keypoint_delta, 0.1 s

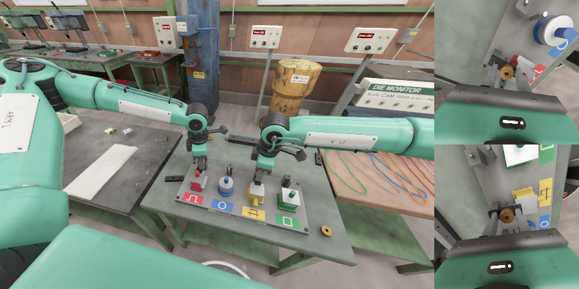R 159 451 321, 0 100 0, -30 0 -95, 40. L -64 452 376, 0 100 -1, 10 -1 -99, 40. Base. Camera 557, 0 69 73, 100 0 0

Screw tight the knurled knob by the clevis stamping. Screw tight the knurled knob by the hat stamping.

R500500499473500502527499498 L501499499526500511474499493 B500500500
